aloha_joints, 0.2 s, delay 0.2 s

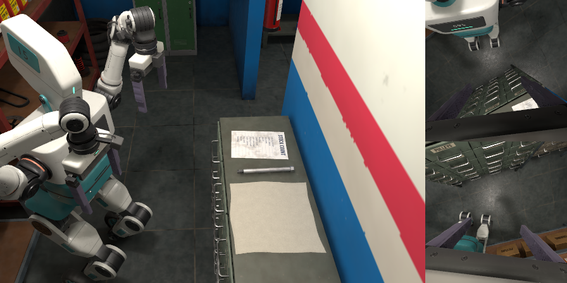R joints 162 31 -129 81 -36 108 -143, 377 -228 189, 0 0 -100, 0 -100 0, 128. L joints 162 12 -124 62 -24 115 -137, 355 116 254, 0 0 -100, 0 100 0, 128. Torso joints 228. Base. Camera 855 -642 914, -26 67 -70, 93 36 0
[2.822, 0.216, -2.160, 1.087, -0.426, 2.011, -2.385, 1.00, 2.823, 0.544, -2.244, 1.408, -0.620, 1.893, -2.488, 1.00, 0.228, 0.000, 0.000, 0.000]

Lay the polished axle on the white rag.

[2.823, 0.220, -2.160, 1.092, -0.427, 2.009, -2.385, 1.00, 2.821, 0.541, -2.243, 1.405, -0.620, 1.893, -2.487, 1.00, 0.228, 0.000, 0.000, -0.122]
